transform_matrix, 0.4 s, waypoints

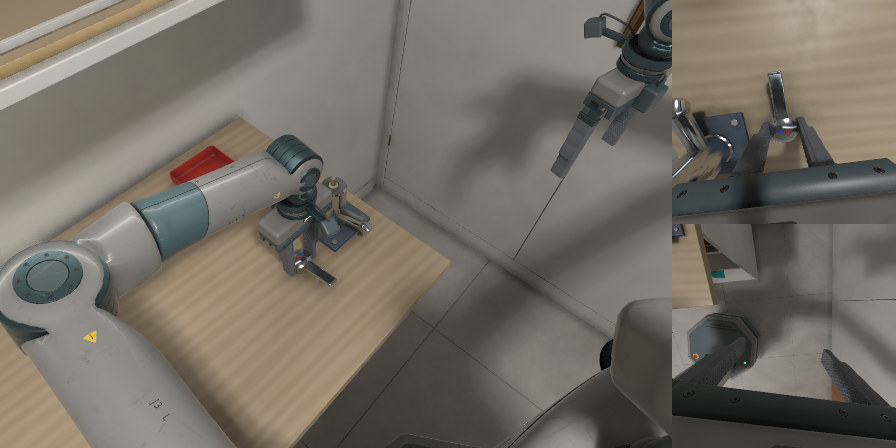R 376 -471 204, 0 0 -100, 0 -100 0, 128. L 571 -2 16, 0 0 -100, -24 97 0, 45. Base. Camera 155 218 771, 48 -35 -81, -57 -82 2
right matrix: 1.000 0.001 -0.002 0.376 0.001 -1.000 0.004 -0.471 -0.002 -0.004 -1.000 0.204; gripper: 0.128
left matrix: -0.971 -0.239 0.003 0.571 -0.239 0.971 0.002 -0.002 -0.004 0.001 -1.000 0.016; gripper: 0.045
base: 0.000 0.000 0.000

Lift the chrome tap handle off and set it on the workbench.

right matrix: 1.000 0.001 -0.001 0.376 0.001 -1.000 0.003 -0.471 -0.001 -0.003 -1.000 0.203
left matrix: -0.971 -0.239 -0.003 0.571 -0.238 0.971 -0.004 -0.002 0.004 -0.004 -1.000 0.015; gripper: 0.060
base: -0.001 0.000 -0.001
